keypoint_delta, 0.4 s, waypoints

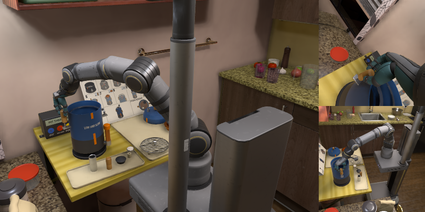R -398 493 986, 0 100 1, -76 0 65, 17, tips 13 22 104, 20 51 105, 5 52 105. Base. Camera 718, 0 43 90, 100 0 0

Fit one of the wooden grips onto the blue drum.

R499517500490500509512500490t501513497i499494498m500494498 B500500500
